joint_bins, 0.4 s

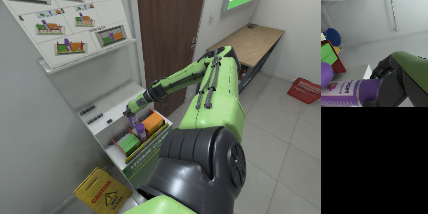R joints -40 90 98 24 17, 452 -410 1076, 64 -7 -76, 23 97 10, 43, tips 16 15 124, 24 73 125, 7 74 125, -10 43 56. Torso joints 880. Base. Head -62 48. Camera 88 -70 1633, 31 -59 -74, -88 -47 0

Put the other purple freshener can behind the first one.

127 127 128 129 128 76 128 128 128 128 128 128 128 128 128 128 128 128 128 128 128 128 128 128
